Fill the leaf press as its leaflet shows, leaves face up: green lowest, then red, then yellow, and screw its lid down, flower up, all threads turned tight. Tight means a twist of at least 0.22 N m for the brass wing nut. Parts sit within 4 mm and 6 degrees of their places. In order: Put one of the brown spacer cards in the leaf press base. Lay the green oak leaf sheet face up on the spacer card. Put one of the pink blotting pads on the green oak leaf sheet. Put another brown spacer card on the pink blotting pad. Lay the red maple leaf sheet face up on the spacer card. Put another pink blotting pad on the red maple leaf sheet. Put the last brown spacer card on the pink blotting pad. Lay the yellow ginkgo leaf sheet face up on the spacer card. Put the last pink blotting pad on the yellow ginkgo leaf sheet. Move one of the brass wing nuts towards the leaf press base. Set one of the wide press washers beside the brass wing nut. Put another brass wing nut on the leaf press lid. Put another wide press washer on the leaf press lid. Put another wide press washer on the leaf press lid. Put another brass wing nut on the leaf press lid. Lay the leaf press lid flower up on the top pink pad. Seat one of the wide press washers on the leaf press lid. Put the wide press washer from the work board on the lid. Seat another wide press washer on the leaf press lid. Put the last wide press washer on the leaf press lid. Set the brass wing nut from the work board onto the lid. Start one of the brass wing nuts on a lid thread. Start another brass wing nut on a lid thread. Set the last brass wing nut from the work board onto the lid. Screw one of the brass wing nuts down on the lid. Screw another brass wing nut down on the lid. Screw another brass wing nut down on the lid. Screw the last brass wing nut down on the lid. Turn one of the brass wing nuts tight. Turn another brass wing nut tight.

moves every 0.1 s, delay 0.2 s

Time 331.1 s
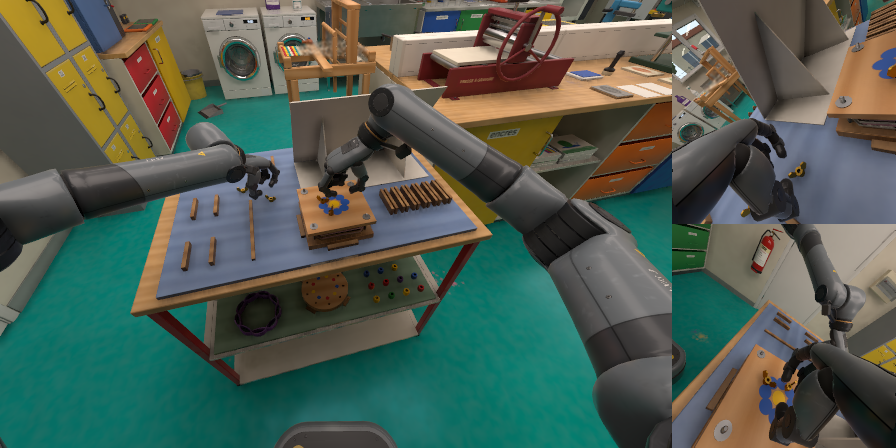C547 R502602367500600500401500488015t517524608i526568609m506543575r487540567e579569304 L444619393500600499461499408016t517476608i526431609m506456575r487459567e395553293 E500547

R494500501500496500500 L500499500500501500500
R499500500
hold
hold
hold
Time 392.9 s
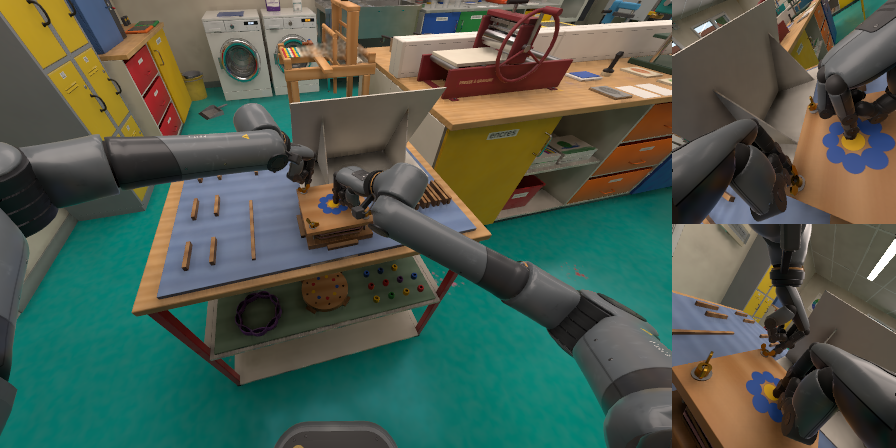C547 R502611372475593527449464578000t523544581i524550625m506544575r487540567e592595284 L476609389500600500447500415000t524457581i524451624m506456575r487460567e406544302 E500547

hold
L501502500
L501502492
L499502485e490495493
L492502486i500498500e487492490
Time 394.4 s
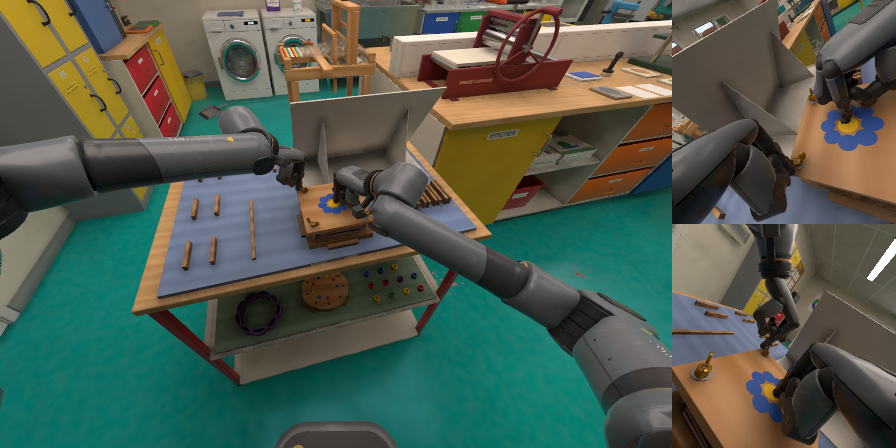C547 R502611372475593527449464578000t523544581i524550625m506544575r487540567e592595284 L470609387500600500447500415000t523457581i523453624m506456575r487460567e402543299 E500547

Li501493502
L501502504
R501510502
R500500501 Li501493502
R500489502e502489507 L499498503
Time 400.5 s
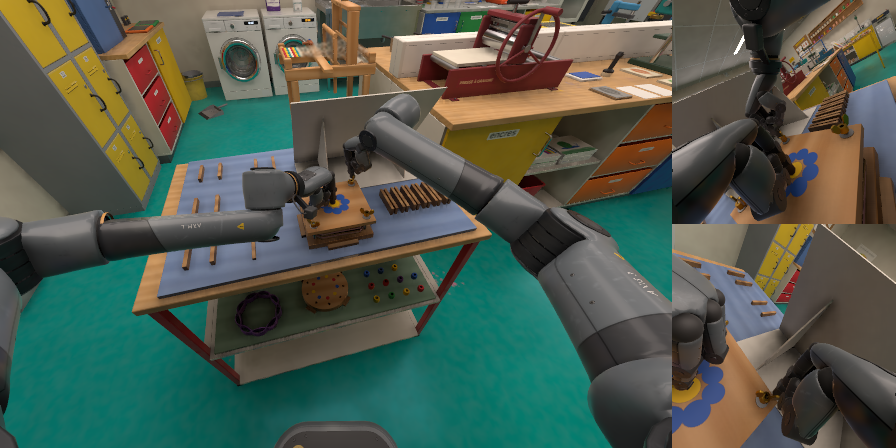C547 R514608396500600500444500583000t523544581i524550625m506544575r487540567e578573305 L492611374525593527451536421000t524456581i524452624m506456575r487460567e395563292 E500547

R492503484 Li500502499
R483502490499500500500i500495498
R477502499 Li500504499
R478502509 Li500503499
R485502517
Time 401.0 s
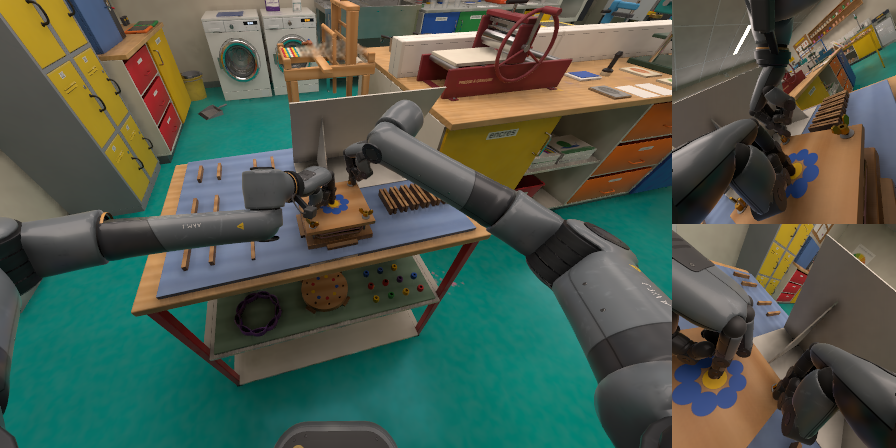C547 R512608388500600500444500583000t523543581i523546623m506544575r487540567e583575301 L492611374524593527451536421000t524456581i523453624m506456575r487460567e395563292 E500547

R496502522 Li500502499
R507503521 Li500502499
R516503515e502493502 Li500501499
R521502506i500501501
R521502496i500502501
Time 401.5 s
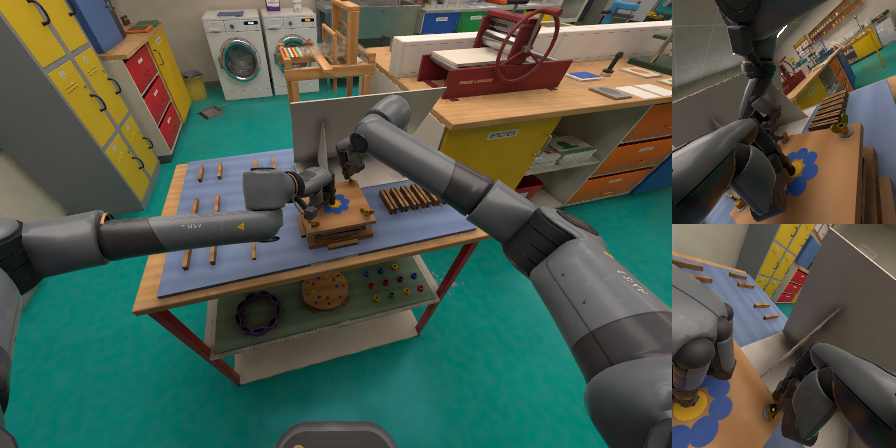C547 R509608396500600500444500583000t523543581i523545623m506544575r487540567e575573305 L492611374524593527451536421000t523457581i523453624m506456575r487460567e395563293 E500547

R516502488
R506503483i500498499 Li500501500
R495503483 Li500499500
R485503487 Li500501500
R479502495i499492497
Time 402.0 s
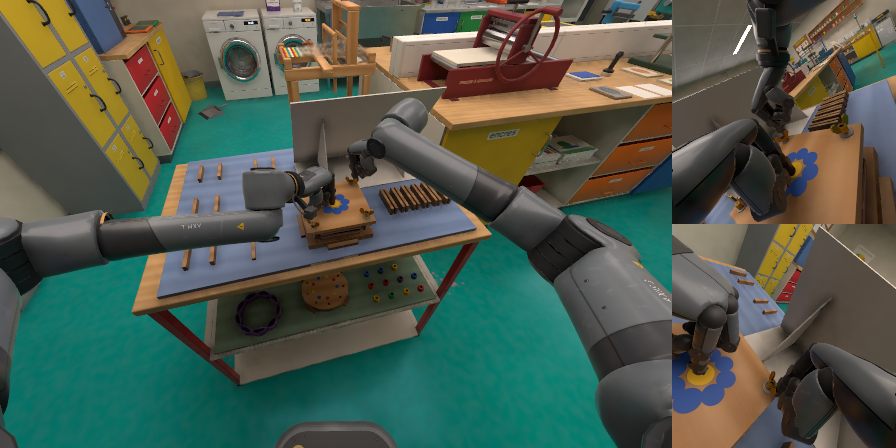C547 R516608391500600501444500583000t523544581i524551625m506544575r487540567e583574302 L492611374524593527451536421000t523457581i523453624m506456575r487460567e395563292 E500547

R477502505
R483503514
R492503521
R503503522i500503502
R513503518i500504502
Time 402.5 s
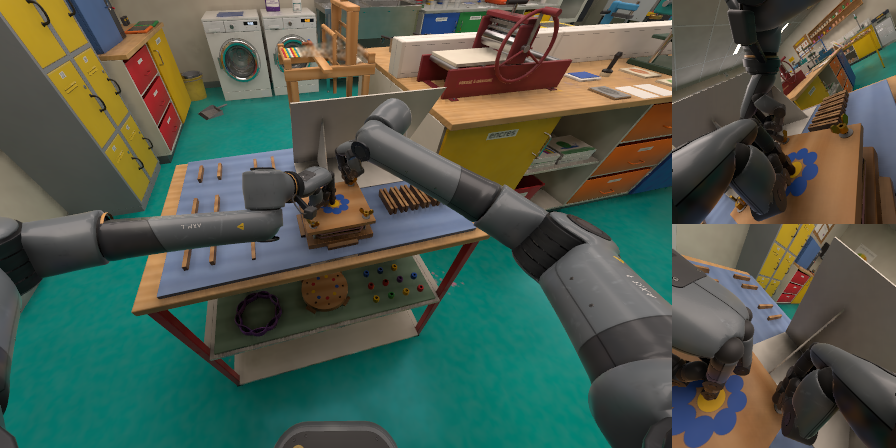C547 R508608392500600500444500583000t523543581i523540621m506544575r487540567e579574304 L492611374524593527451536421000t524456581i524452624m506456575r487460567e395563293 E500547

R520503510i500505502 Li500503499
R522502500i500503501
R518502491i500502501 Li500504499
R509503484
R499503482i500498499
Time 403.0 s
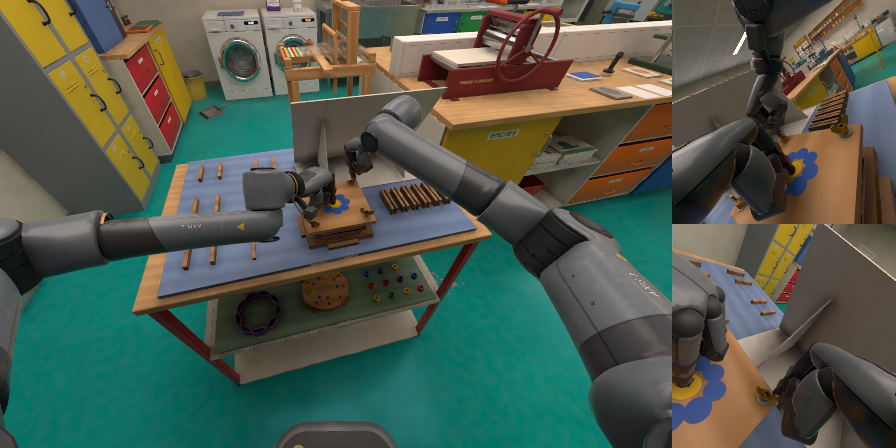C547 R515608395500600500444500583000t523544581i524549625m506544575r487540567e579573304 L493611374525593527451536421000t524456581i524452624m506456575r487460567e395563292 E500547

R488503485i500498499 Li500504499
R479503491
R476502501i500498500
R479502511i500499500 Li500502499
R490503519i500499500 L499516501i500501500
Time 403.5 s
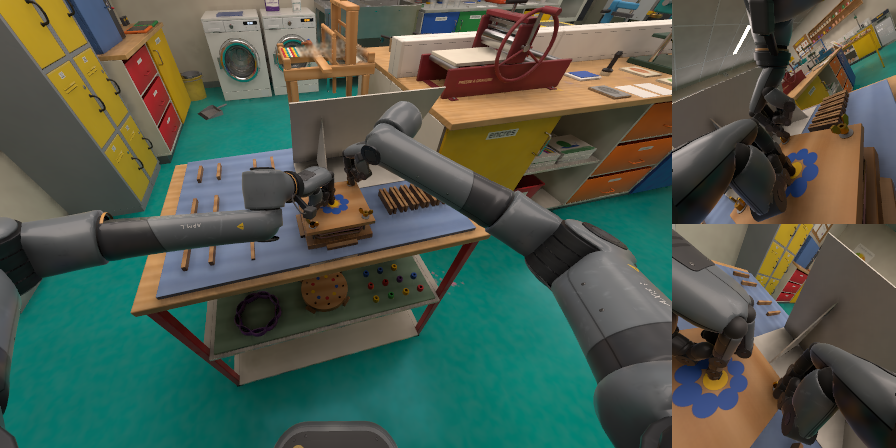C547 R511608388500600500444500583000t523544581i523546623m506544575r487540567e583576302 L492611374524593527451536420000t523457581i523453624m506456575r487460567e395563292 E500547

R498503519i500499500 Li500503499
R502502512i500501500
R502502505i500503501 L499516501i500503499
hold
Ri500502500
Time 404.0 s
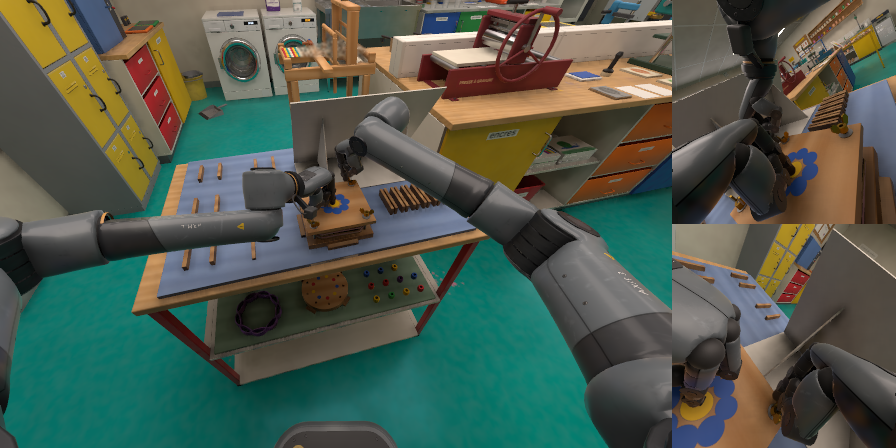C547 R508609394500600500444500583000t523543581i523546623m506544575r487540567e576574305 L492611374524593527451536421000t523457581i524452624m506456575r487460567e395563293 E500547

R504502505i500502500
R510502511i500503501
R515503512 Li500504498
R519503504e513497496
R519503493 Li500505498
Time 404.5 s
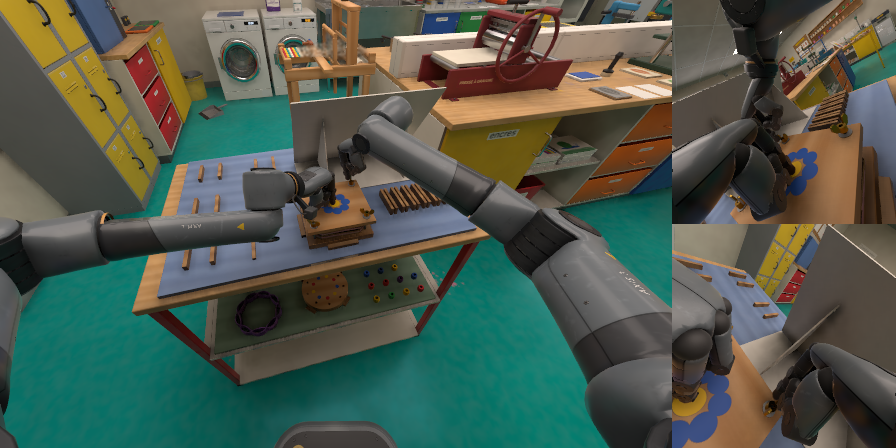C547 R510609396500600500444500583000t523543581i524548624m506544575r487540567e576574305 L492611374525593527451536421000t524457581i524452624m506456575r487460567e395563293 E500547

R513502485
R502502483i500499499 Li500502499
R491502487i500497499 Li500504498
R484502492
R484503497 Li500502500
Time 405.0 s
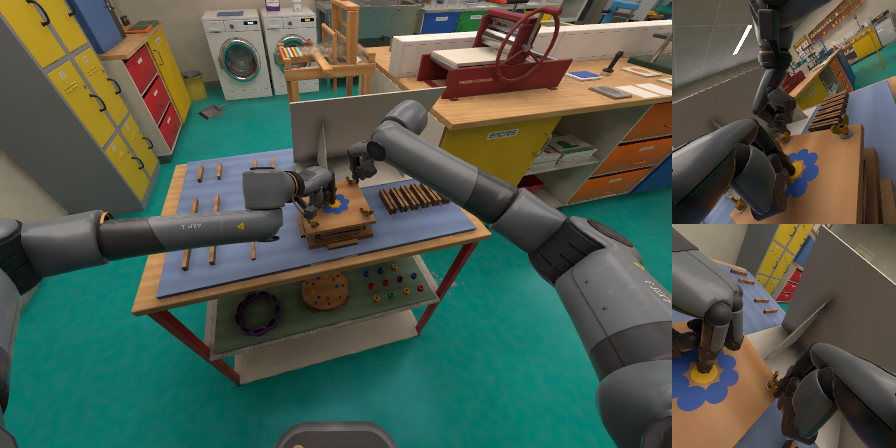C547 R515609390500600500444500583000t523544581i524549624m506544575r487540567e583574301 L492611374524593527451536421000t524456581i524452624m506456575r487460567e395563292 E500547

R486503500i500499500
R490503504 Li500502499
R493503505i500501500 Li500505498
hold
R498503503i500505502 Li500504499
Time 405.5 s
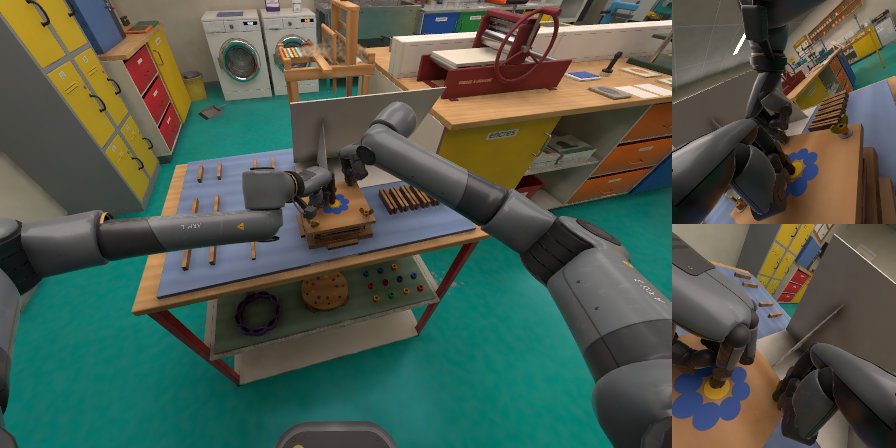C547 R510609389500600500444500583000t523543581i523543622m506544575r487540567e581575303 L492611374524593527451536421000t524456581i524452624m506456575r487460567e395563293 E500547

Ri501506503 Li500505498
R499503503i501507503 Li499506497
Li500505498
R501498501 Li500506498
R504492498i500505501
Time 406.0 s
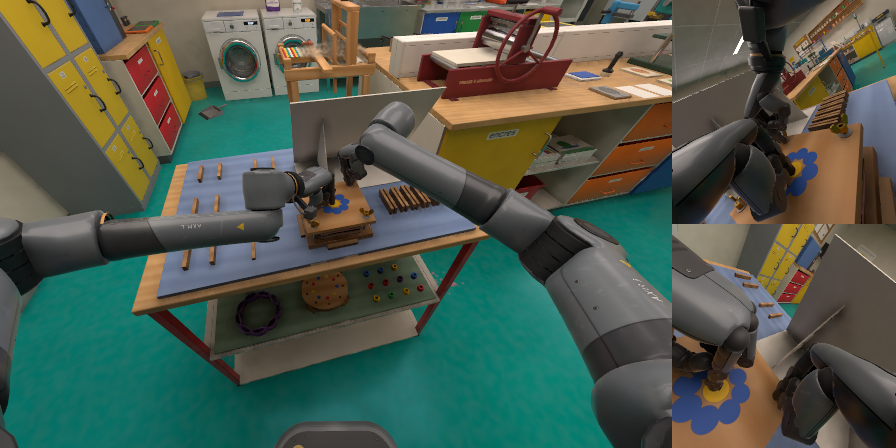C547 R510609389500600500444500583000t523543581i523545623m506544575r487540567e581575303 L492611374524593527451536421000t523457581i523453624m506456575r487460567e395563293 E500547

R508487491
R513486481i500499500 Li500505498
R520489470
R525495461i500499500
R525500460
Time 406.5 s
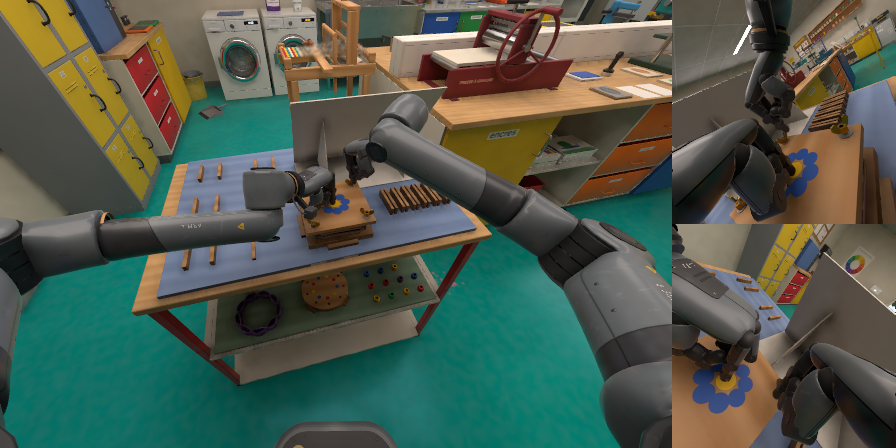C547 R514603382500600500444500583000t523544581i524548624m506544575r487540567e586574300 L493611374525593527451536421000t523457581i523453624m506456575r487460567e395563292 E500547

R522501466
R515502477e521496482
R507502490
hold
hold
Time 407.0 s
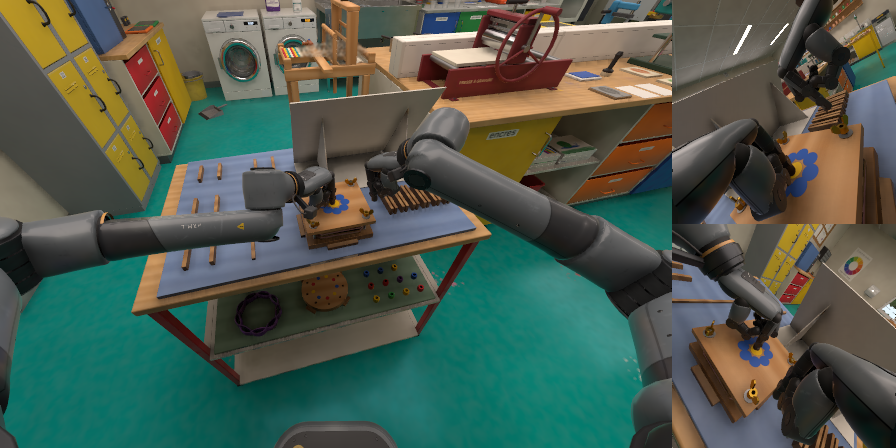C547 R525602364500600501444500583000t523544581i523547624m506544575r487540567e603575287 L492611374524593527451536421000t524456581i523453624m506456575r487460567e395563293 E500547

hold
hold
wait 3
R494503494
R488505486
R486507484 Li500506498
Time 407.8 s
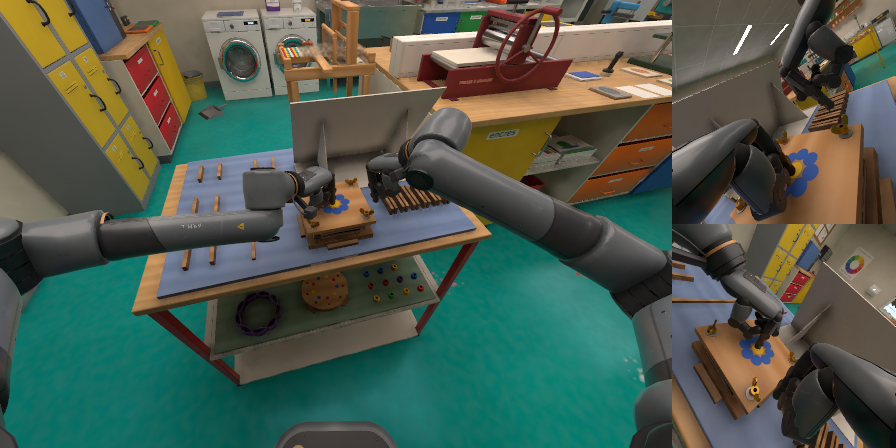C547 R525602364500600500444500583000t523544581i523547624m506544575r487540567e604574286 L492611374524593527451536421000t524456581i523453624m506456575r487460567e395563292 E500547

R487508486
R491512491
R495514498 Li500505498
R491510506500500501500
R487505512 Li500504498
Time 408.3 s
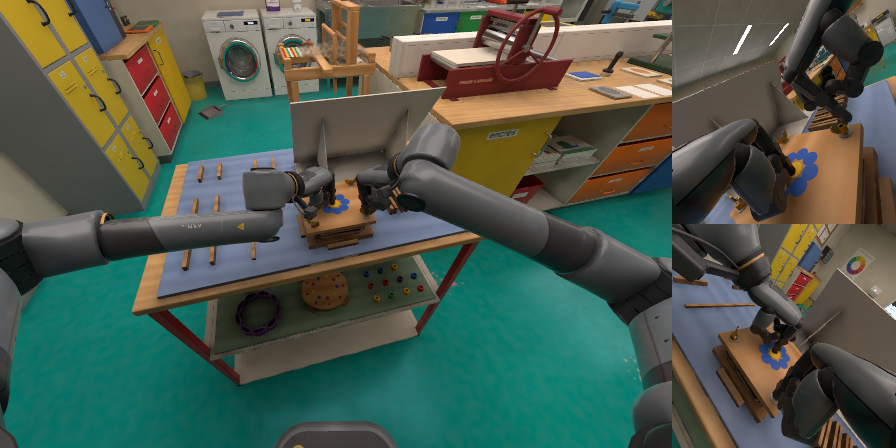C547 R519605356500600500444500583000t523544581i523547624m506544575r487540567e604577285 L492611374524593527451536421000t523457581i523453624m506456575r487460567e395563292 E500547

R491502517
R500501521 Li500503499
R511502519
R518502513
R521502503 Li500504498
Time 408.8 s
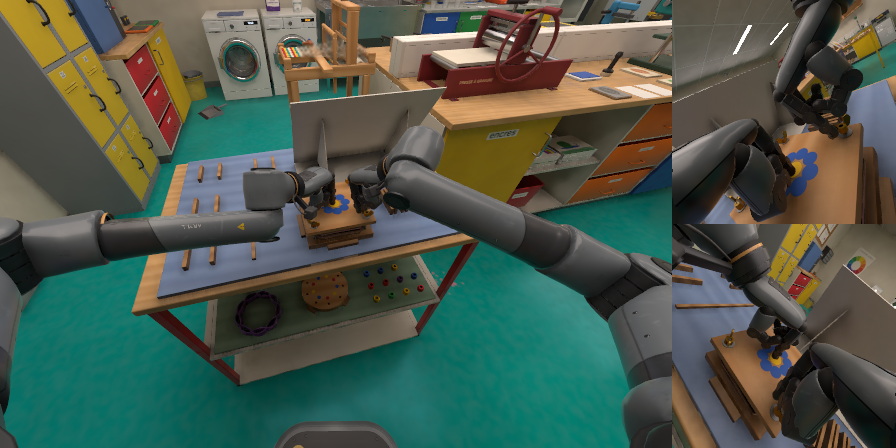C547 R515607362500600500444500583000t523543581i523546624m506544575r487540567e599579289 L493611374524593527451536421000t523457581i523453624m506456575r487460567e395563293 E500547

R520502494 Li500505498
R513502486 Li500504499
R504502482 Li500505498
R493502483i500497499 Li500504499
R484502488i500496499
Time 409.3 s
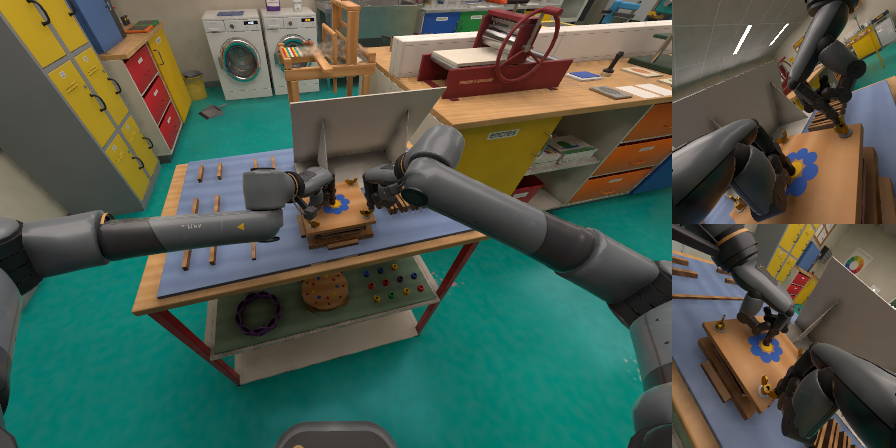C547 R523607361499600501444499583000t523544581i524550625m506544575r487540567e605578284 L493611374525593527451536421000t523457581i523453624m506456575r487460567e395563292 E500547

R478503497
R478502508 Li500503499
R485502517i500501500
R495502522i500503501
R507502521
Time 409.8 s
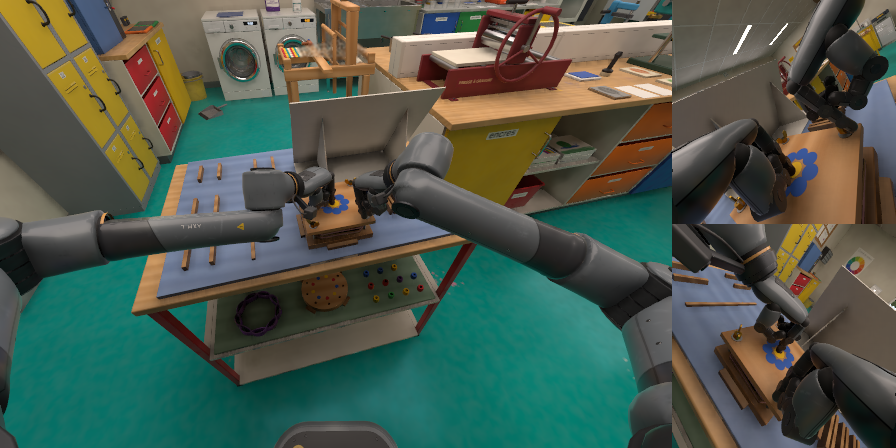C547 R516608357500600500444500583000t523544581i523544622m506544575r487540567e602579286 L492611374524593527451536421000t523457581i523453624m506456575r487460567e395563293 E500547

R516502516i500504502
R520502507i500504502
R521502498
R516502488e516495486 Li500505498
R508503483i500497499
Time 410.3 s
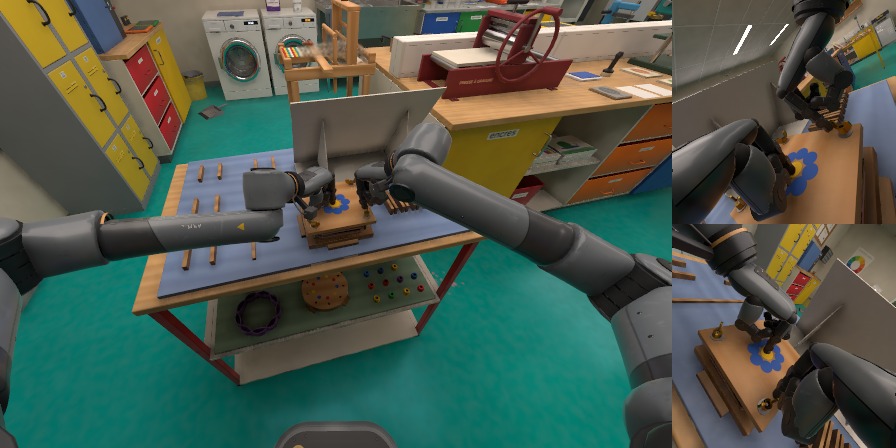C547 R520608364499600500444500583000t523544581i524549624m506544575r487540567e601578288 L493611374525593527451536421000t523457581i524452624m506456575r487460567e395563292 E500547

R496503482
R487502485i500495498
R479502493i500495498
R477502503i500497499 Li500504498
R482502513i500498500
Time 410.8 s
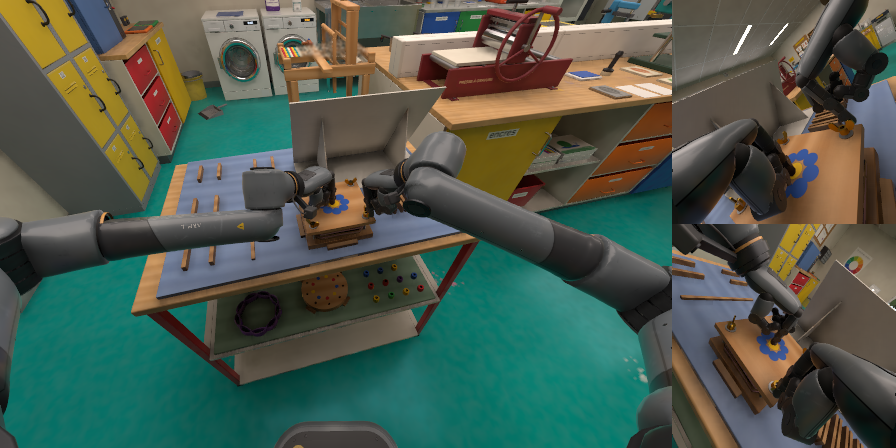C547 R521608356500600500445499583000t523544581i523547624m506544575r487540567e605578283 L492611374524593527451536421000t524456581i523454624m506456575r487460567e394563292 E500547

R491502520 Li499506497
R502502522i500502501 Li500504499
R512502519 Li500503499
R519502511i500503501 Li500504499
R522502502i500503501 Li499507497
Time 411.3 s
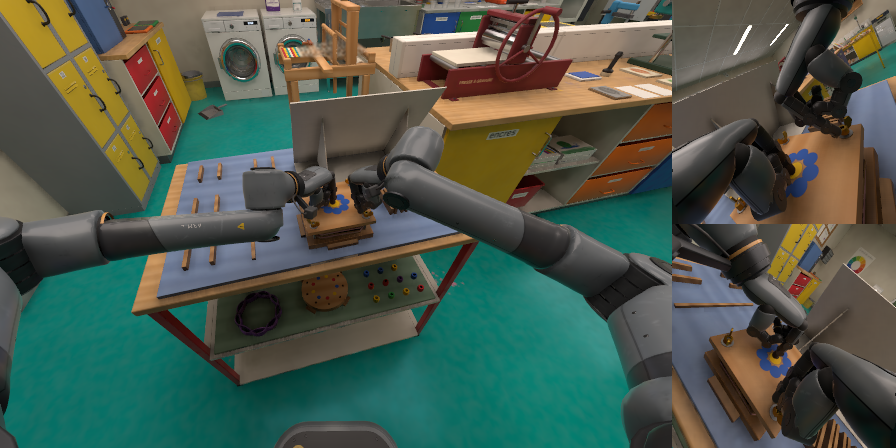C547 R515608362500600500444500583000t523543581i523542622m506544575r487540567e599579289 L493611374525593527451536421000t524456581i524452624m506456575r487460567e395563293 E500547

R518502491
R511503484i500502501 Li500506498
R500503482i500501500 Li500506498
R490502484i500498499
R481503490i500495498 Li500505498
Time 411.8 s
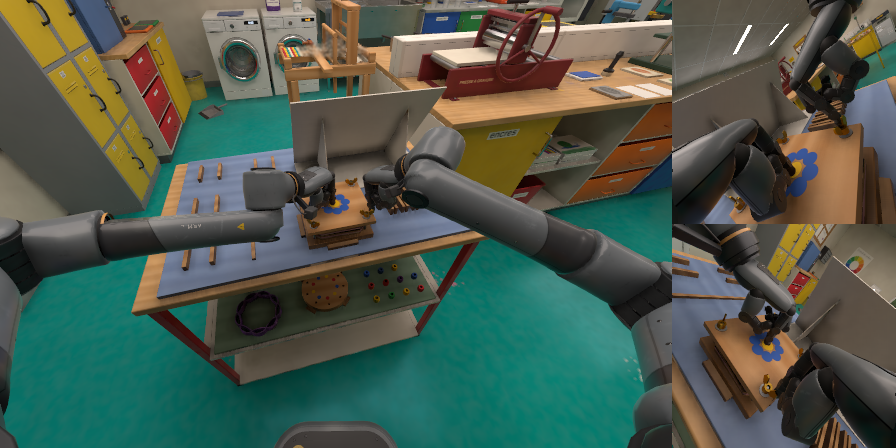C547 R523608360499600500444499583000t523544581i524550625m506544575r487540567e605578283 L492611374525593527451536421000t523457581i523454623m506456575r487460567e395563292 E500547

R476502498i499493498
R478502509
R487502518
R499502522i500503501
R508502521i500504502
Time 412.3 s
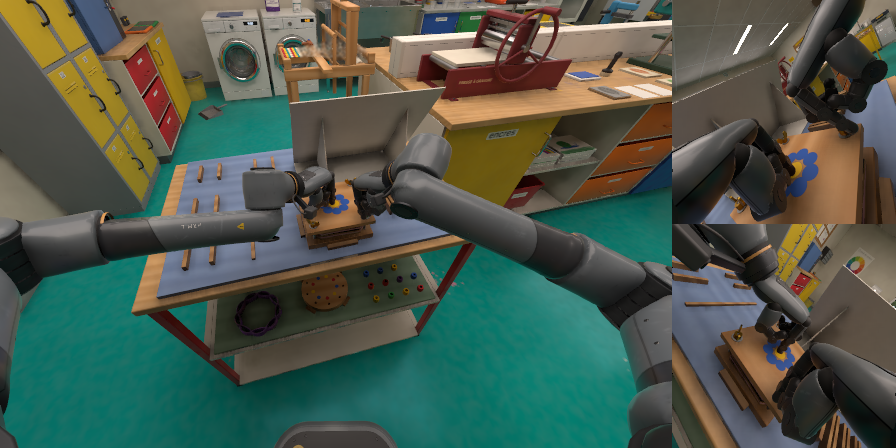C547 R516608357500600500444500583000t523544581i523542622m506544575r487540567e602580287 L492611374524593527451536421000t523457581i524453624m506456575r487460567e395563293 E500547

R516502514
R521502506
R520502496i500502501e516494487
R515502487i500501500
R505502482
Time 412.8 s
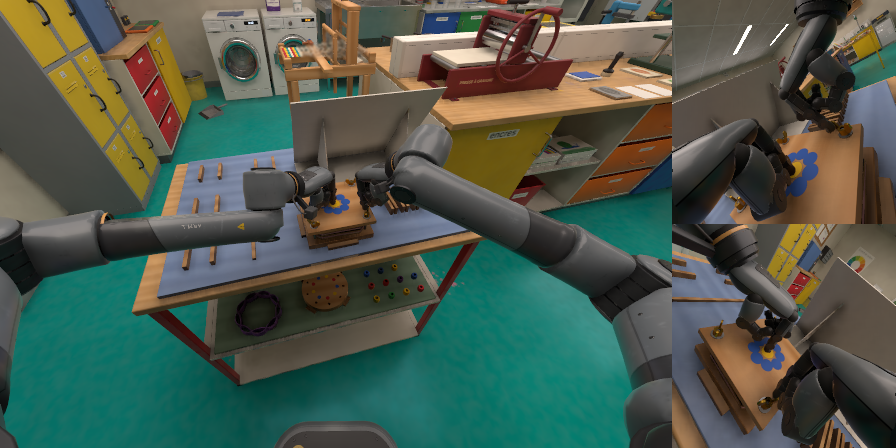C547 R520608364499600500444499583000t523544581i524548624m506544575r487540567e601579287 L493611374525593527451536421000t524457581i524453624m506456575r487460567e395563292 E500547

R494503482i500497499
R484502488
R478502495
R479502506i500500499
R484502515i500501500
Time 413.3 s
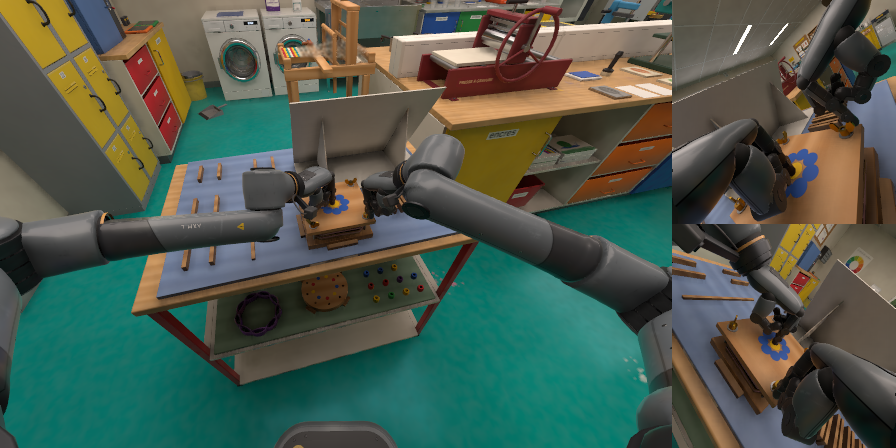C547 R521609356500600500444499583000t523544581i523547624m506544575r487540567e605578283 L492611374524593527451536421000t524457581i523454624m506456575r487460567e395563292 E500547

R495502520
R505502519
R506502513i500503501
hold
R501501503i500503501
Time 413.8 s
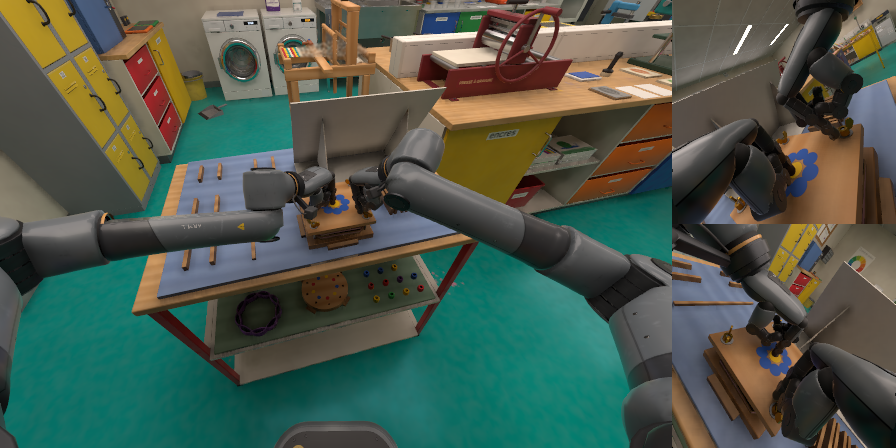C547 R516609362500600500444500583000t523543581i523546623m506544575r487540567e600579289 L493611374525593527451536421000t524457581i523453624m506456575r487460567e395563293 E500547

hold
R502502503
R509502505
R516502507i500501500
R519502500
